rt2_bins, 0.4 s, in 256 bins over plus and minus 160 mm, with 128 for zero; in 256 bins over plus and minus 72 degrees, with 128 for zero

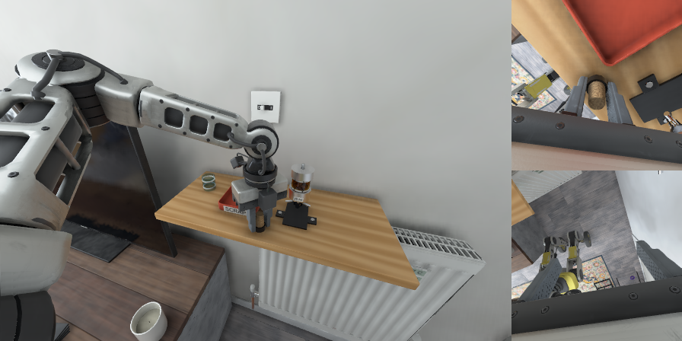R 341 -391 1299, 0 0 -100, 0 -100 0, 110. L 392 178 966, 0 0 -100, 81 -59 0, 28. Base. Head 28 28. Camera 120 43 1270, 78 42 -47, 47 -88 0

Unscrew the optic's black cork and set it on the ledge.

0 128 128 128 128 128 128 0 128 128 128 128 128 128 139 128 128 128 128 128
